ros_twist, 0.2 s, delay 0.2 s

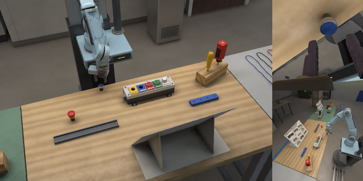R 481 -50 67, -1 0 -100, -49 -87 1, 41. Base. Camera 1671 -256 1170, -67 22 -70, 33 95 -2

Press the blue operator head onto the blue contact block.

twist: {linear: {x: 0.000, y: 0.000, z: 0.000}, angular: {x: 0.00, y: 0.00, z: 0.00}}
gripper: {position: 0.041}
cmd_vel: {linear: {x: 0.000, y: 0.000}, angular: {z: 0.00}}
